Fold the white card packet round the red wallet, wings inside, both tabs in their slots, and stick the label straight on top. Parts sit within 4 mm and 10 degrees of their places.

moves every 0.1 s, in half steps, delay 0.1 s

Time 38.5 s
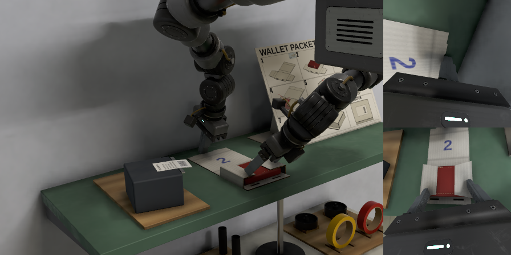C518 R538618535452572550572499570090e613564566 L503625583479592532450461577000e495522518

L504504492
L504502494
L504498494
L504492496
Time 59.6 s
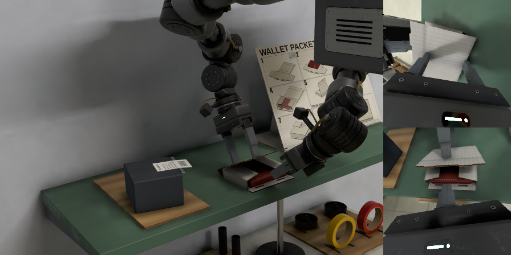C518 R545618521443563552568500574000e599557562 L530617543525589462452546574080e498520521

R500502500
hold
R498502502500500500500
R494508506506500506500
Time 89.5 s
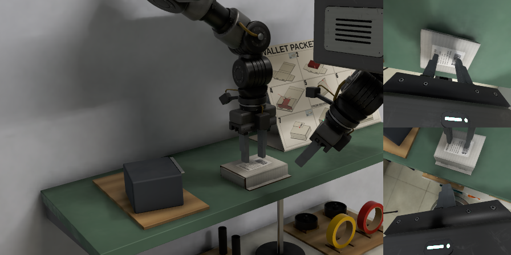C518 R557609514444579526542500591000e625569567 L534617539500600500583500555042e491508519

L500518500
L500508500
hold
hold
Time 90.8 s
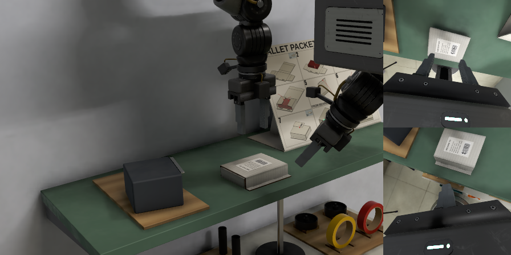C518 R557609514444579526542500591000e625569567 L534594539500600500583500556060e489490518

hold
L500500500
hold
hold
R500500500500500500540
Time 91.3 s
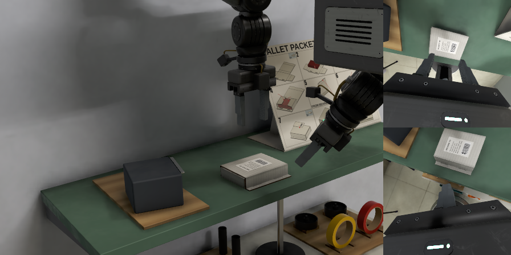C518 R557609514444579526542500591000e625569567 L534591539500600500583500555060e489487517

R500500500500500500540
R500500500500500500540
R500500500500500500540
R500500500500500500529
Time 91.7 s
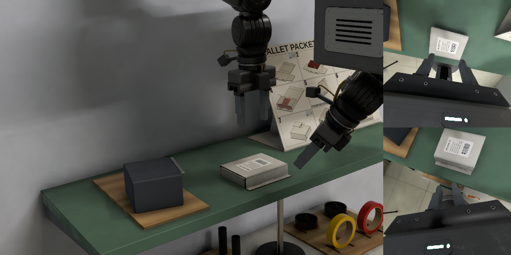C518 R557609514444579526542500591031e625569567 L534591539500600500583500555060e489487517

hold
hold
hold
hold
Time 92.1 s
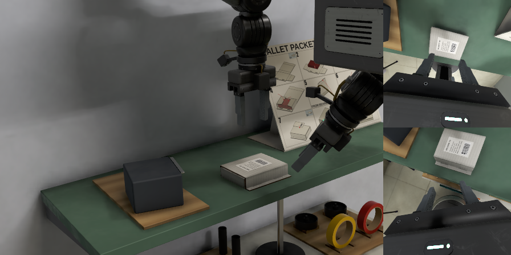C518 R557609514444579526542500591060e625569567 L534591539500600500583500555060e489487517

hold
hold
hold
hold
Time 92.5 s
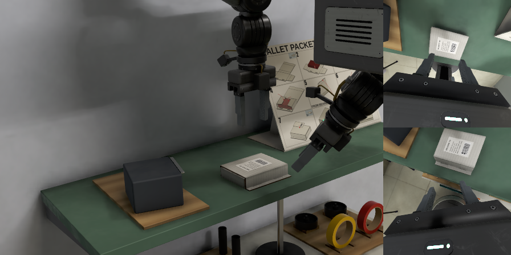C518 R557609514444579526542500591060e625569567 L534591539500600500583500555060e489487517

hold
hold
hold
hold
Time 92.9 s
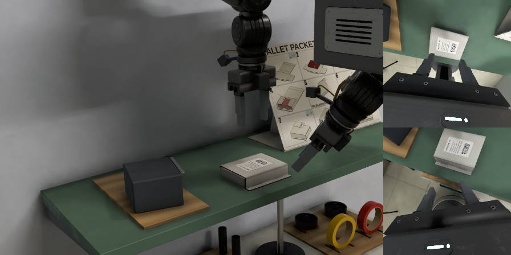C518 R557609514444579526542500591060e625569567 L534591539500600500583500555060e489487517

done
